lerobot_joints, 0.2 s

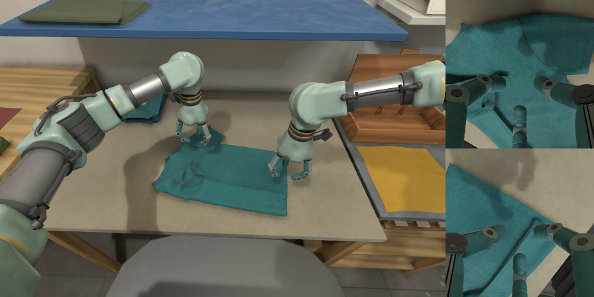R joints 105 33 -121 110 116 -76 -79, 462 -161 96, -1 0 -100, -99 13 1, 39, tips 0 -28 147, 24 14 147, -24 14 147. L joints 76 21 -73 76 115 -120 -96, 580 114 97, 0 0 -100, 98 -17 0, 39, tips 0 28 147, 24 -14 146, -24 -14 146. Torso joints 361. Base. Head 3 49. Camera 105 4 593, 66 3 -75, 5 -100 0
{"right_j1.pos": 104.9, "right_j2.pos": 32.6, "right_j3.pos": -121.3, "right_j4.pos": 109.7, "right_j5.pos": 116.3, "right_j6.pos": -76.0, "right_j7.pos": -78.6, "right_grip.pos": 28, "right_thumb_x.pos": 0.0, "right_thumb_y.pos": -27.5, "right_thumb_z.pos": 146.7, "right_index_x.pos": 23.8, "right_index_y.pos": 13.9, "right_index_z.pos": 146.6, "right_middle_x.pos": -24.0, "right_middle_y.pos": 13.9, "right_middle_z.pos": 147.0, "left_j1.pos": 75.7, "left_j2.pos": 20.5, "left_j3.pos": -73.2, "left_j4.pos": 76.3, "left_j5.pos": 115.0, "left_j6.pos": -120.4, "left_j7.pos": -96.2, "left_grip.pos": 28, "left_thumb_x.pos": 0.0, "left_thumb_y.pos": 27.6, "left_thumb_z.pos": 147.0, "left_index_x.pos": 23.8, "left_index_y.pos": -13.8, "left_index_z.pos": 146.2, "left_middle_x.pos": -24.2, "left_middle_y.pos": -13.9, "left_middle_z.pos": 146.5, "t1.pos": 361.1, "forward.pos": 0.0, "left.pos": 0.0, "turn_left.pos": 0.0, "pan.pos": 2.8, "tilt.pos": 48.6}

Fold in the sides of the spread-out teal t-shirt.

{"right_j1.pos": 103.7, "right_j2.pos": 32.9, "right_j3.pos": -121.3, "right_j4.pos": 109.1, "right_j5.pos": 114.6, "right_j6.pos": -75.4, "right_j7.pos": -79.0, "right_grip.pos": 28, "right_thumb_x.pos": 0.0, "right_thumb_y.pos": -28.2, "right_thumb_z.pos": 147.1, "right_index_x.pos": 24.0, "right_index_y.pos": 13.8, "right_index_z.pos": 146.6, "right_middle_x.pos": -24.1, "right_middle_y.pos": 14.0, "right_middle_z.pos": 147.1, "left_j1.pos": 74.4, "left_j2.pos": 18.7, "left_j3.pos": -72.1, "left_j4.pos": 73.8, "left_j5.pos": 113.1, "left_j6.pos": -120.7, "left_j7.pos": -103.0, "left_grip.pos": 27, "left_thumb_x.pos": 0.0, "left_thumb_y.pos": 27.5, "left_thumb_z.pos": 147.0, "left_index_x.pos": 23.9, "left_index_y.pos": -13.9, "left_index_z.pos": 146.2, "left_middle_x.pos": -23.6, "left_middle_y.pos": -13.8, "left_middle_z.pos": 146.4, "t1.pos": 361.1, "forward.pos": -0.2, "left.pos": 0.0, "turn_left.pos": 0.0, "pan.pos": 2.9, "tilt.pos": 48.6}
